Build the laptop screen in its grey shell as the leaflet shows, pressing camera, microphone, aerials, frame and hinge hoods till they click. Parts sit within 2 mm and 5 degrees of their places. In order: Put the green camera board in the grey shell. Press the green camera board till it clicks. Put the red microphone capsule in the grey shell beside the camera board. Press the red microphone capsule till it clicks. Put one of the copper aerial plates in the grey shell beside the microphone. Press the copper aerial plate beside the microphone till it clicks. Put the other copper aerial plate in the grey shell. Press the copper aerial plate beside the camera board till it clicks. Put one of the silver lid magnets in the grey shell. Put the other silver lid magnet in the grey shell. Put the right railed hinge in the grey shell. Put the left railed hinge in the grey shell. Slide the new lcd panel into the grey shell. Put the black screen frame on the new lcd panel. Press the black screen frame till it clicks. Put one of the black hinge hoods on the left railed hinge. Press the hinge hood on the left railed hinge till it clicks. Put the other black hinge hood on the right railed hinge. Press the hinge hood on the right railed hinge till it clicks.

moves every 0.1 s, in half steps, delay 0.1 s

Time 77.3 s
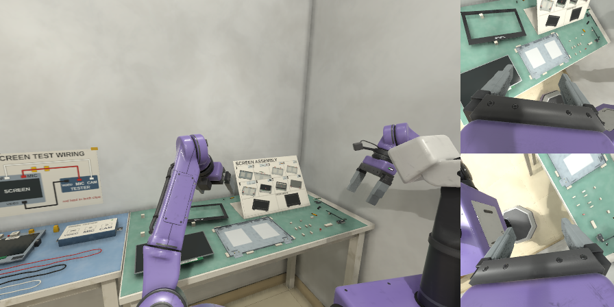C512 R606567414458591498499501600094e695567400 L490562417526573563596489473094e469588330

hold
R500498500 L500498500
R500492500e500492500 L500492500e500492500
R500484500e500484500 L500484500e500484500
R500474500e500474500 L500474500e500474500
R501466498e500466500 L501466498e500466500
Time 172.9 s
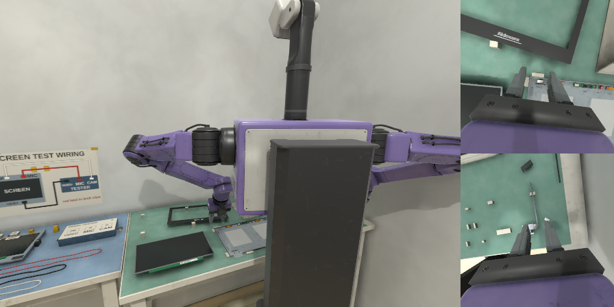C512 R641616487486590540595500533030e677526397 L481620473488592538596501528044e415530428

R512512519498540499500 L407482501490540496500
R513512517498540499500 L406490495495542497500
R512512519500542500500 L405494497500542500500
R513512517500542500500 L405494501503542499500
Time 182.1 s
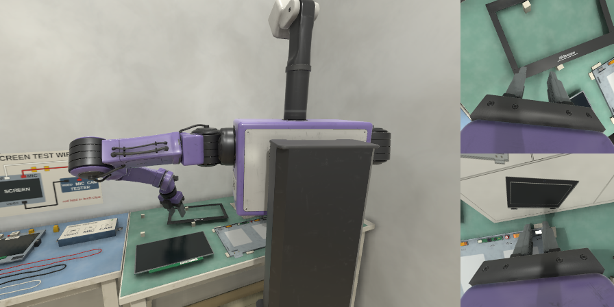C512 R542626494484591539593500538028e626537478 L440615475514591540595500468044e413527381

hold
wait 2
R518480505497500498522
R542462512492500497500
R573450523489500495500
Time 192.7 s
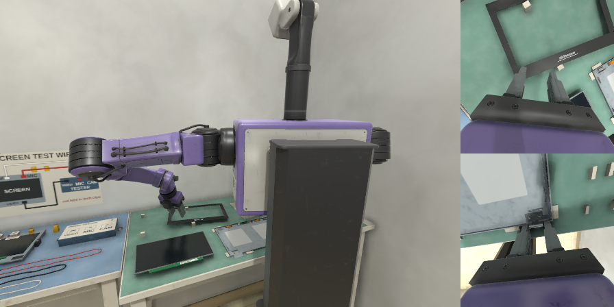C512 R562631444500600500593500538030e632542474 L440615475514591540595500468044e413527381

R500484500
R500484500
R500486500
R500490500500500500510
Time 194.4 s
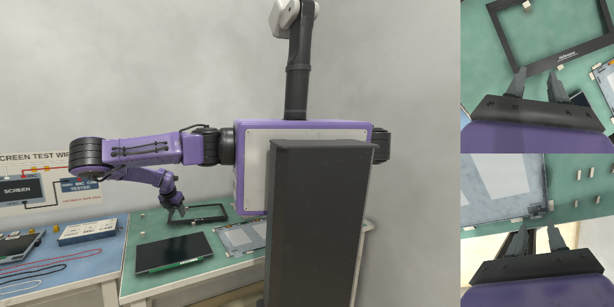C512 R562620444500600500593500538040e635536475 L440615475514591540595500468044e413527381

hold
B500500501
B498500508
B494500521
B489500537
R498498496 L496498495 B485499552
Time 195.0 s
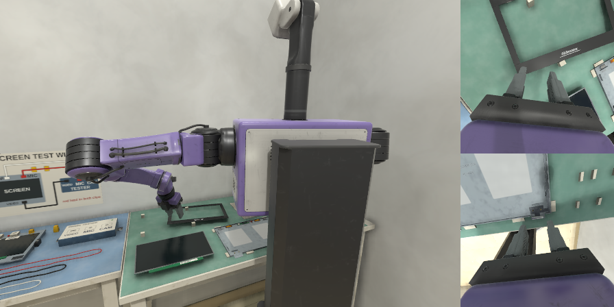C512 R559620443500600499591500542040e630536477 L437615468512591540596500473044e414527372

L497498493 B481499564
B478499573
B477498577
L501498498 B477498580
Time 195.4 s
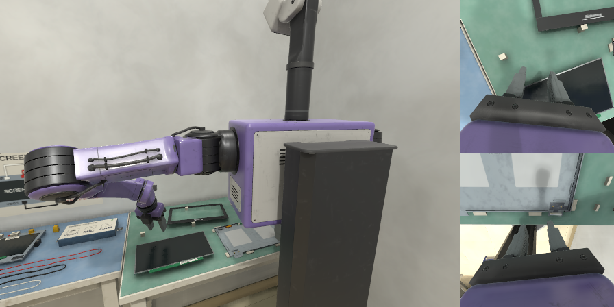C512 R549620436500600500581500559040e613536483 L424615437504591542600499492044e421527339

R500500500 B478498577
B479499570
B481499561
B485499550
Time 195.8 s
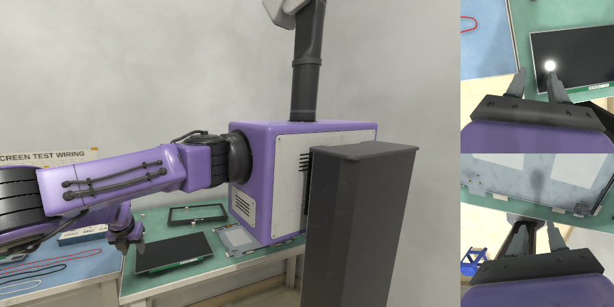C512 R541620427500600500568500574040e594536487 L418615403496590542599499512044e435527307

L502500504 B489499537
B494500520
R501502503
L500500507
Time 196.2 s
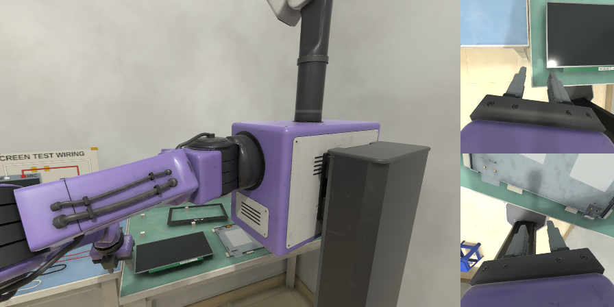C512 R539620424500600500562500578040e587536487 L418615391492590542598500519044e441527296

L500500504
R502500501
hold
hold
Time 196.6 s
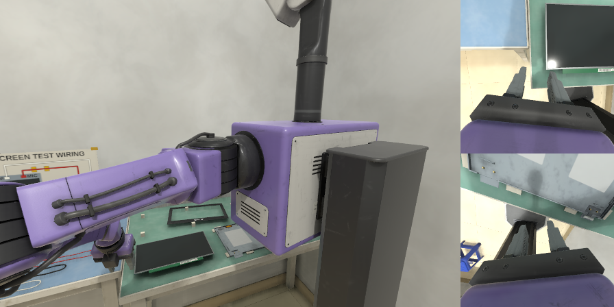C512 R539620424500600500562500578040e587536487 L418615392493591542598500519044e441527297

hold
hold
R521498511498502499510
R543496522498504496500
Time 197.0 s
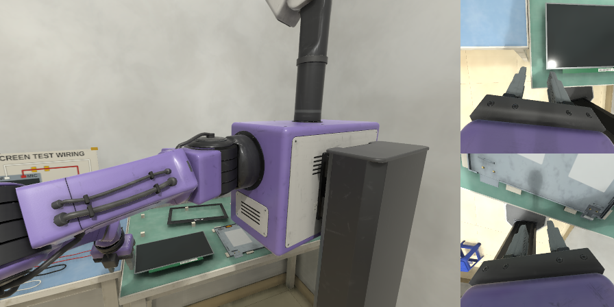C512 R539620425500600500562500578050e588536487 L418615392493591542598500519044e441527297

R554492549494508494500
R552490568493510493500
R546490577493510493500
R545492571494510494500
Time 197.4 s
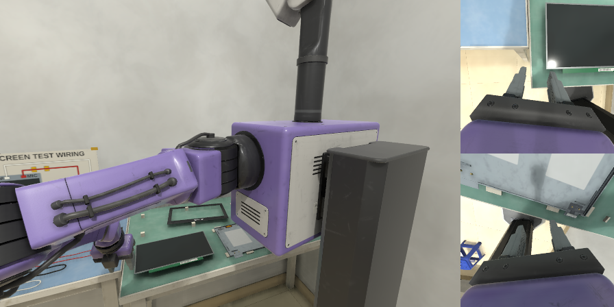C512 R548619434503600496566501575050e605531487 L418615392493591542598500519044e441527297

R543492563497508493500
R544492558499506494500
R551492558499506494500
R561494560498506496500
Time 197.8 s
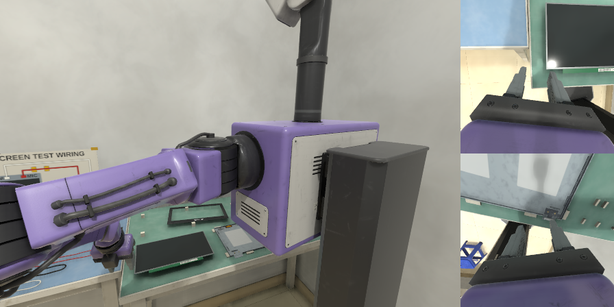C512 R556617445506600494569500572050e619526484 L418615392493591542598499519044e441527297

R569494560496508495500
R572494558496508495500
R576494553496508495500
R580494546498508496500
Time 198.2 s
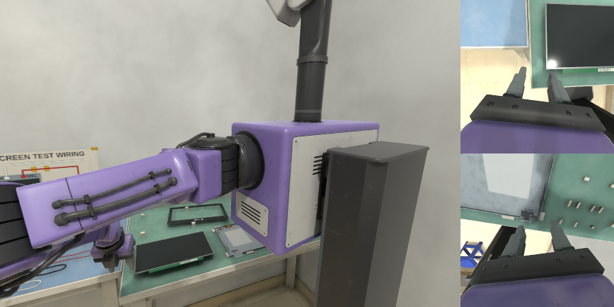C512 R568616455508599491573501569050e637524474 L418615392493591542598500519044e441527297

R584494539498506496500
R586494533498506496500
R584496527498508496500
R583496519498508496500
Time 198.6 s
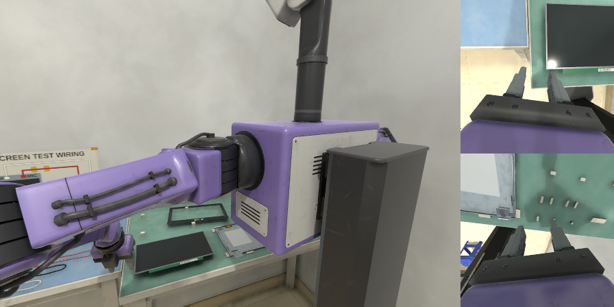C512 R582615461509599488575501566050e654528457 L418615392493591542598500519044e441527297

R580496513499508494500e553518401
R582496509499508494500
R591498506497510493500
R603498509496514495500
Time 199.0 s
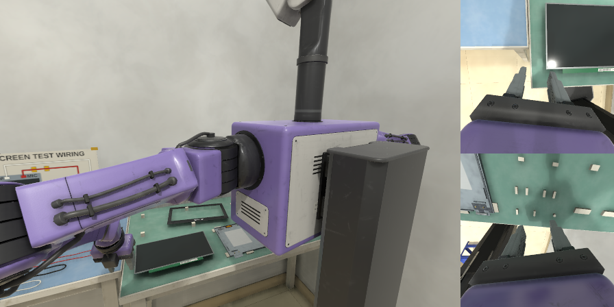C512 R595615463510599487579501562050e663531439 L418615392493591542598499519044e440527297

R608498531496516495500
R607498563496518495500
R599500591498518496500
R592500605499520497500
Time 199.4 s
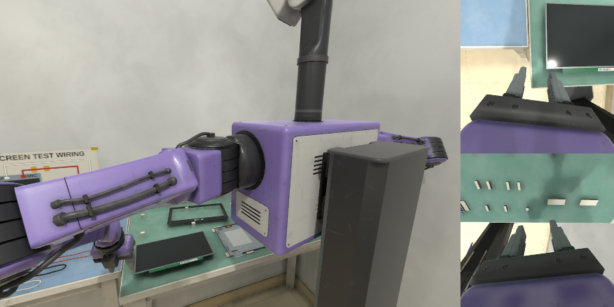C512 R613614471510598483584501554050e666531427 L418615392493590542598500519044e440527297

R583500612501520498500
R575500616503520499500
R566500620504518500500
R557500626506518502500
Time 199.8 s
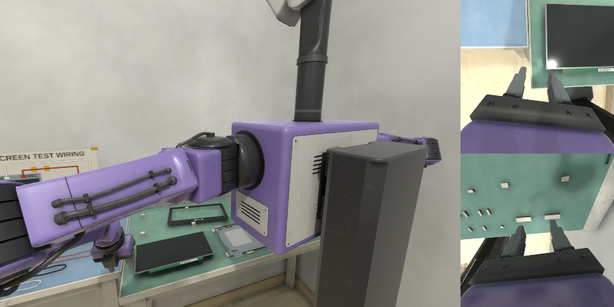C512 R627615490508598482590501543050e664532433 L418615392493591542598500519044e440527297

R544504632508512503500
R531508638511506502500
R518514639512502503500
R506518641514500504500
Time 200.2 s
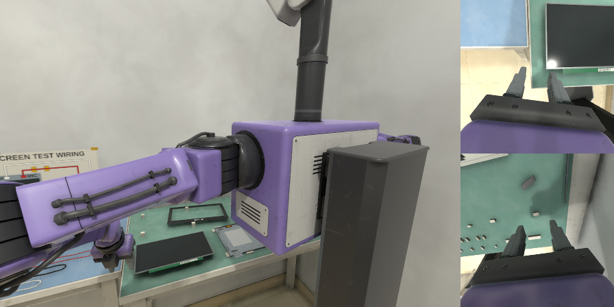C512 R633616512505599486592501538050e659530447 L418615392492591542598500519044e440527297

R494524641516500505500
R484526637518500505500
R478526624518500505500
R474524604517500503500e426494576 Le502500501
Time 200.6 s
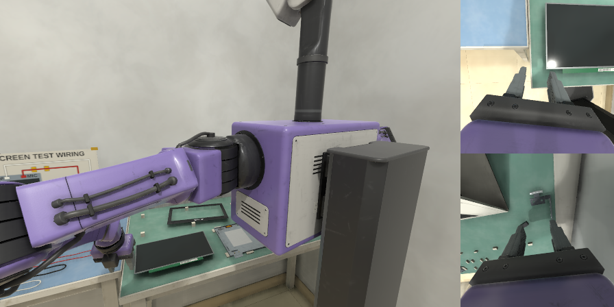C512 R631620535502600494592501538050e646524466 L418615392492591542598500519044e440527297

R476524575514500504500
R481522552
R489518529
R494512513
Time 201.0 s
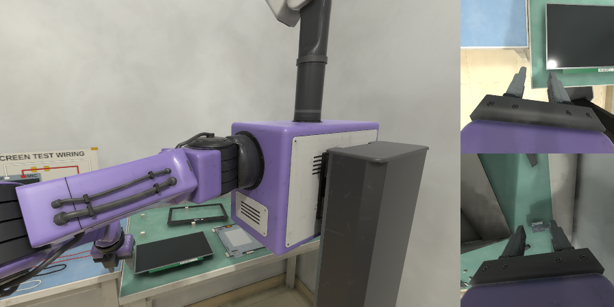C512 R628624546500600500592500538050e637526474 L418615392492591542598500519044e440527297

hold
hold
hold
R500500500
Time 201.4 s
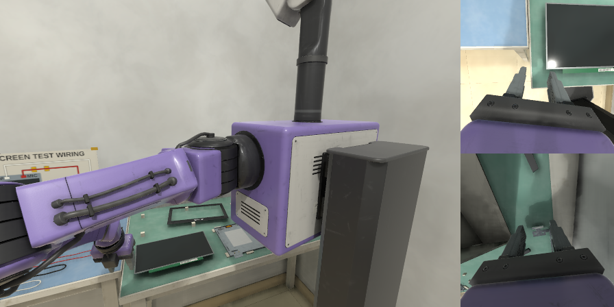C512 R628624546500600500592500538050e637526475 L418615392492591542598500519044e440527297

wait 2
R498514499502500501485
R499528497
R499534497
R501530498
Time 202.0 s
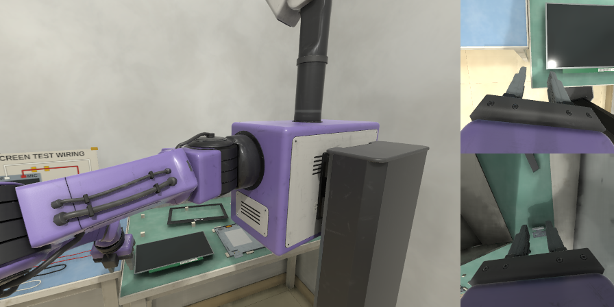C512 R628627546499600501592500538035e636527475 L418615392493591542598500519044e440527297

R500522500
R500514500
hold
hold
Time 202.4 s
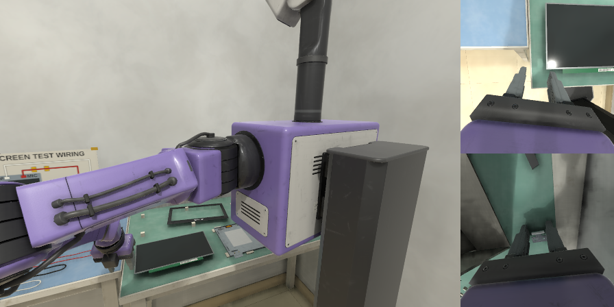C512 R628631546499600501592500538035e634529476 L418615392493591542598500519044e440527297

hold
R500500500500498500484
hold
hold
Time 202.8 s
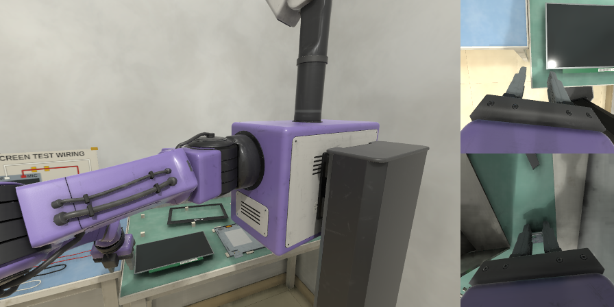C512 R628631546499600501592500539025e634529476 L418615392492591542598500519044e440527297

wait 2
R500494500500500500490
R500486500
R500472500
R500464500
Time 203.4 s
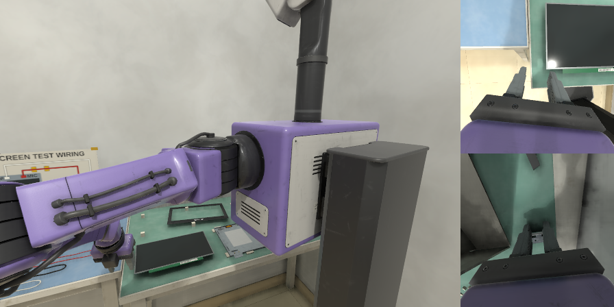C512 R628629546499600501592500539025e635528476 L418615392492591542598500519044e440527297

R501466498
R500476500
hold
R500496500
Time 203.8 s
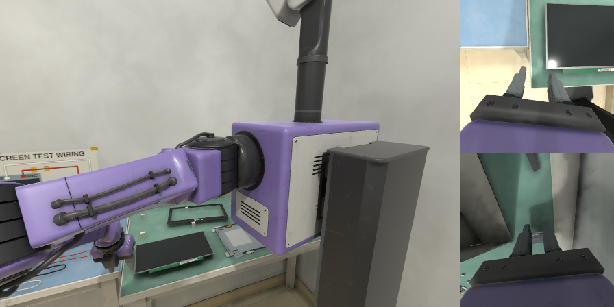C512 R628624546499600501592500539025e637526474 L418615392493591542598500519044e440527297

hold
hold
R506488480500488500500
R512478463500476500500
R518474442500464500500
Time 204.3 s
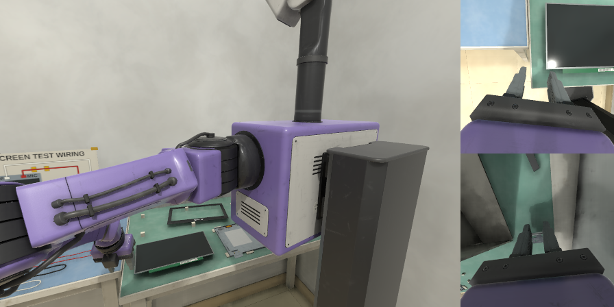C512 R628623545500600501591500542025e641525471 L418615392493591542598500519044e440527297

R517478432500458500500
R515482427500454500500
R511482427500452500500
R508482427498452499500
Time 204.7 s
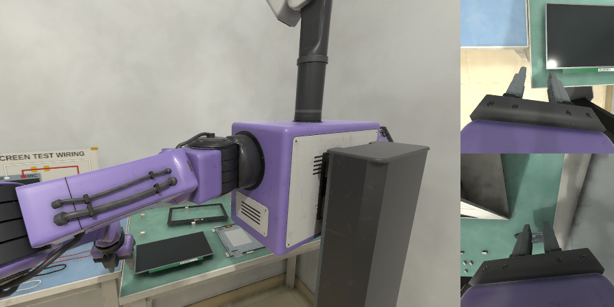C512 R631620534499600502578499563025e653527459 L418615392493591542598500519044e440527297

R506484428498452499500
R501484427498452499500
R498484428497452501500
R493486429497452501500
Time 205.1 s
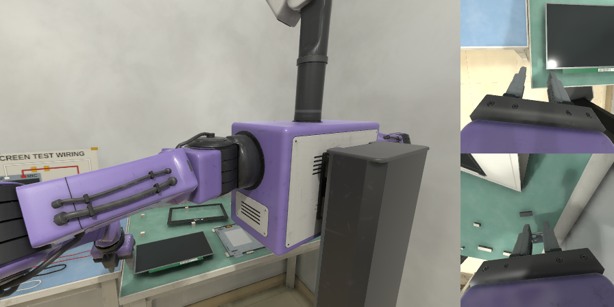C512 R632617521499600501557499582025e660531446 L418615392493591542598500519044e440527297

R488488429498452499500
R484492428500452500500
R479492428500452500500
R477496428499452502500
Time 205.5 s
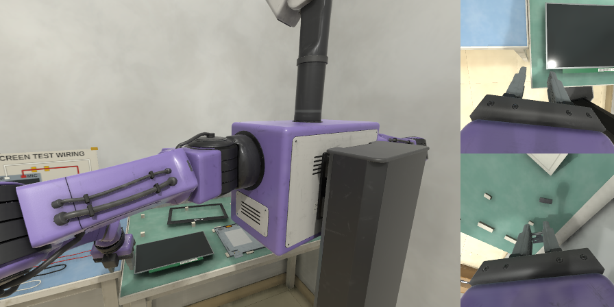C512 R630615509499600501531499595025e664533435 L418615392493591542598500519044e440527297

R471498430498452499500
R468500430498452499500
R463500432498454499500
R458500431500454500500
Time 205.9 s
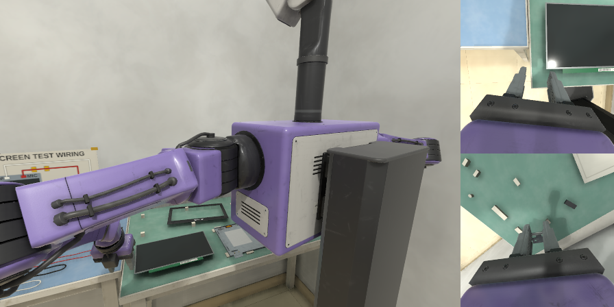C512 R625614497499600501503499600025e665531428 L418615392492591542598500519044e440527297

R455500429499454502500
R451500431499452502500
R447500431497452501500
R443500433498452499500
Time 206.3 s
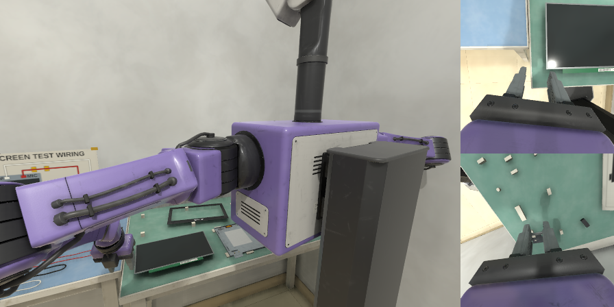C512 R617614485499600500476499597025e666529423 L418615392492591542598500519044e440527297

R439500435500452500500
R437500453500452500500
R436500471500452500500
R430500491500452500500
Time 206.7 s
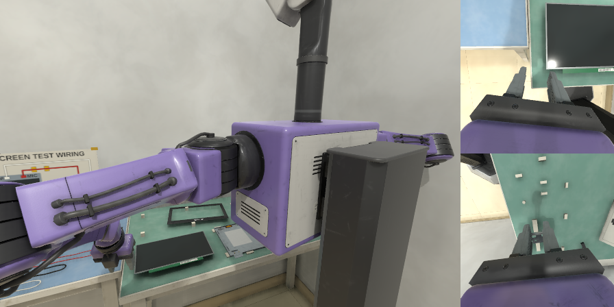C512 R607614476499600500450500586025e666527426 L418615392492591542598500519044e440527297

R421500502500452500500
R405500501500452500500
R393500496500454500500
R396500489499462502500
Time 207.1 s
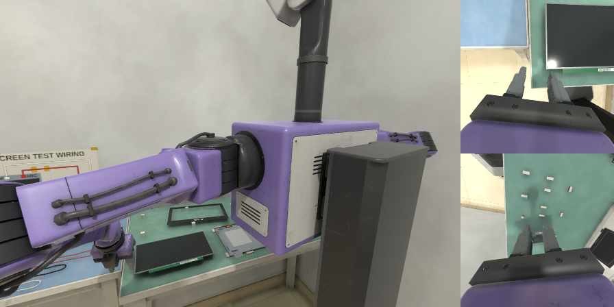C512 R593614475500600500427500569025e661527443 L418615392492591542598500519044e440527297

R408500484499468502500
R417498481499474502500
R422500477500476500500
R422500470500476500500
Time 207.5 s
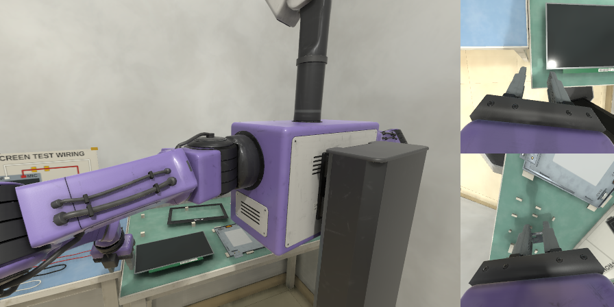C512 R577614473500600499415500553025e652527460 L418615392492591542598500519044e440527297

R422502462500476500500
R420504454499476502500
R421504450501476503500
R425506446501476503500e414508561
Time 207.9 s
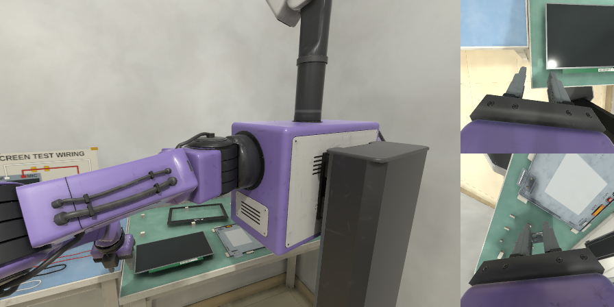C512 R564615466500600499409501541025e639526473 L418615392492591542598500519044e440527297

R431506440499476502500e415516552
R437506434499476502500e413514547
R440506434499476502500e411518540
R447506434500476500500
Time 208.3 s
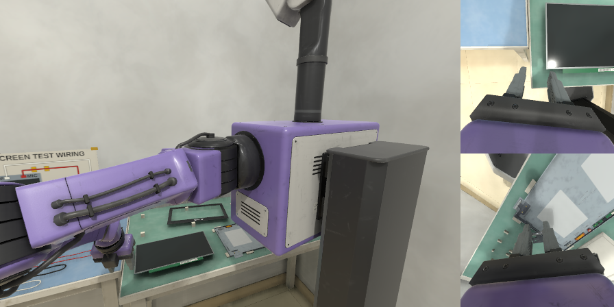C512 R552616456500600500404500528025e623528482 L418615392492591542598500519044e440527297

R457508433500478500500
R462508433500478500500
R467510429499476502500
R469512419499468502500
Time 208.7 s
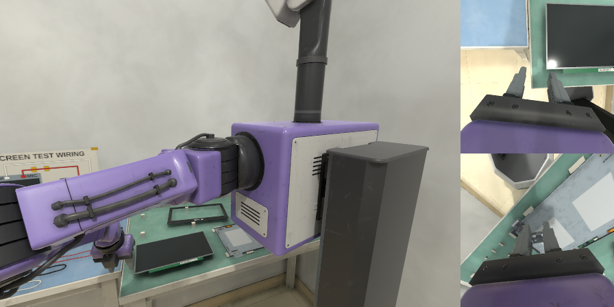C512 R544617445500600500401500514025e608531487 L418615392492591542598500519044e441527296

R467516410499462502500
R444518413500458500500e372532500
R415518425500458500500e357530487
R395516441500460500500e363530477
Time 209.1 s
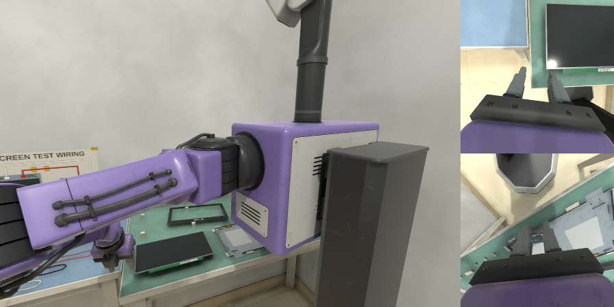C512 R537620430500600500400500493025e588536487 L418615392492591542598500519044e441527297

R395514450499462502500
R408512458499470502500
R423510468499474502500
R438510475499480502500
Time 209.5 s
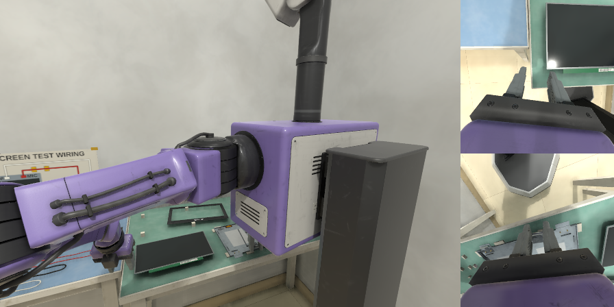C512 R520623422500600500404500472025e569539482 L418615392493591542598500519044e440527297

R449512480499482502500
R464516486
R478520493
R491518499500498500500
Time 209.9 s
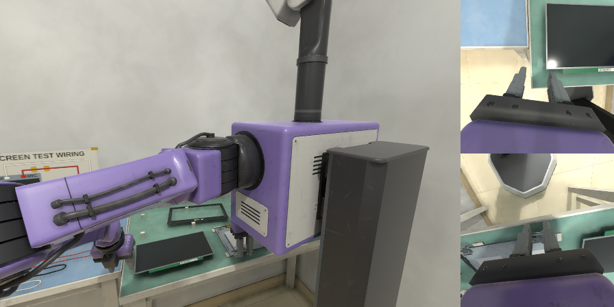C512 R512625418500600499407500463025e562541479 L418615392493591542598500519044e440527297

R498512499
hold
hold
R500500500
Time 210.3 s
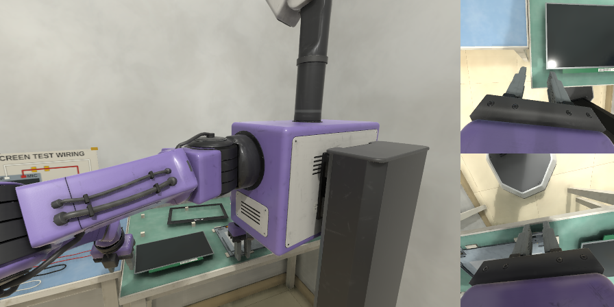C512 R511627418500600499407500462025e562542478 L418615392493591542598500519044e440527297

hold
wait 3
R497500508
R495502516502498501500
R491502522
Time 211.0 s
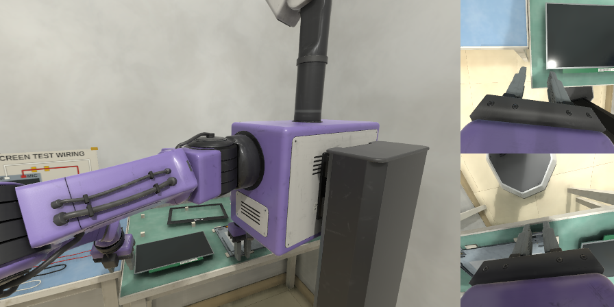C512 R511627419500600499407500462025e562541478 L418615392493591542598500519044e440527297

R491504522
R492506516
R495510511
R500512504
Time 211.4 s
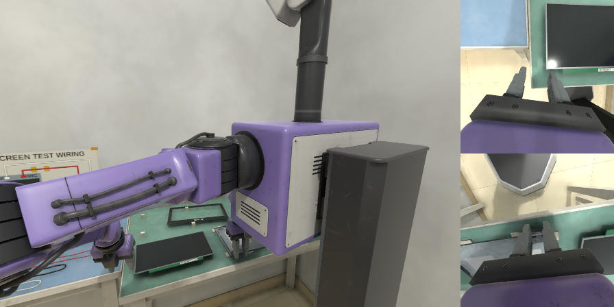C512 R509628422500600500408500462025e563541479 L418615392493591542598500519044e440527297

R501512503
R500512500
R500510500
R500508500
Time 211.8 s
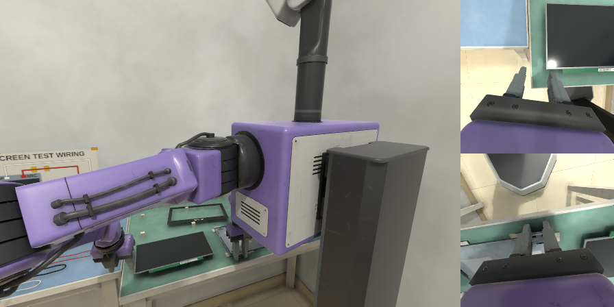C512 R509630422500600500408500462025e563542478 L418615392493591542598500519044e440527297

R500504500500500500510
R500502500500500500505
hold
hold
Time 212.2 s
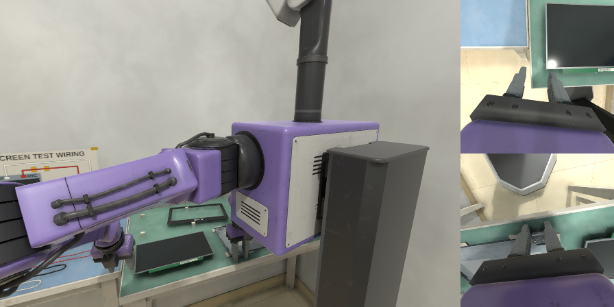C512 R509631422500600500408500462030e563542478 L418615392493591542598500519044e440527297

R501498498
R501494498
R500490500
R500484500
R500484500
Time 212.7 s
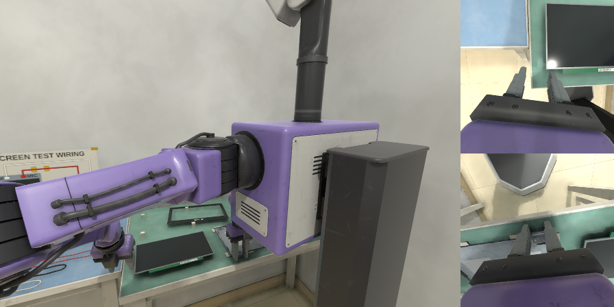C512 R509630422500600500408500462030e563542479 L418615392493591542598500519044e440527297

R500486500
R500490500500500500510
hold
R500496500
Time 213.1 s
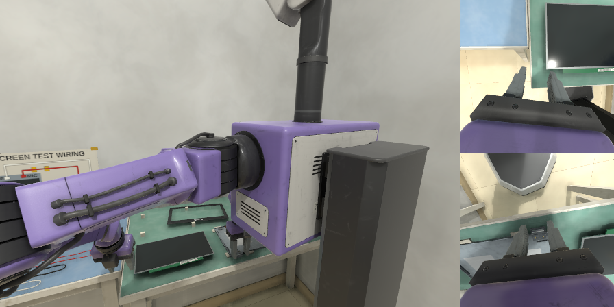C512 R509628422500600500408500461040e563540479 L418615392493591542598500519044e440527297

hold
hold
hold
R499480502500504500530e505496503 L500500504497508501526
R495462504500508500500e507488507 L499502509496516500500
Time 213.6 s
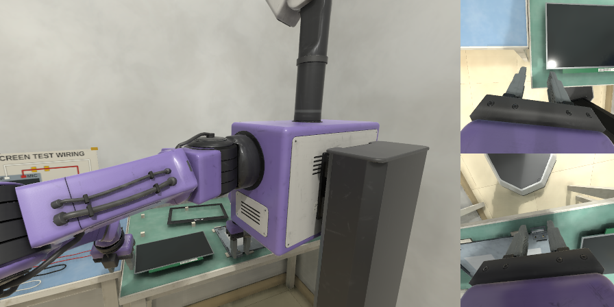C512 R509627422500600500408500462040e563540479 L418615392493591542598500519047e440527297

R489456510500520500500 L497502517490530501500
R482464517500532500500 L494504520488538500500
R477472518500542500500 L492504523487544501500
R474476519500546500500 L492504523486546500500
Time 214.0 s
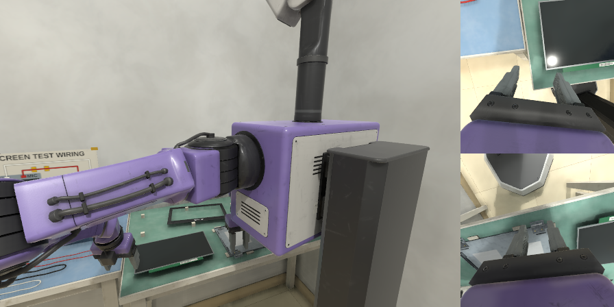C512 R507621424500600500404500473061e564538480 L417616394499593538600500502070e435526302

R474480519498546499500 L494502525486546500500
R475484520498546499500 L494502525485546502500
R475488520500546500500 L494502525486546503500
R475492520500546500500 L492502523487546506500
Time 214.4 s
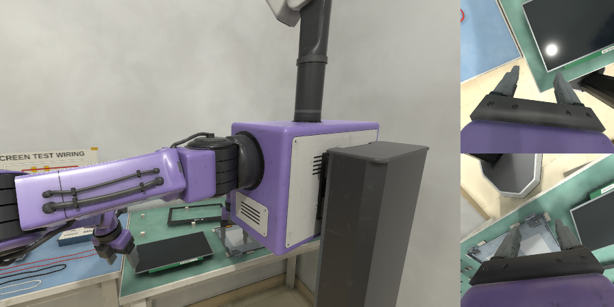C512 R503617427500600499400500500070e564539480 L416616399508595529597500475070e429527311

R474494519500544500500 L492502523489546507500
R474496519499544502500 L492502523489546507500
R477498518499544502500e502516497 L494502525489546507500
R475500520499546502500e503522495 L494502525489546507500
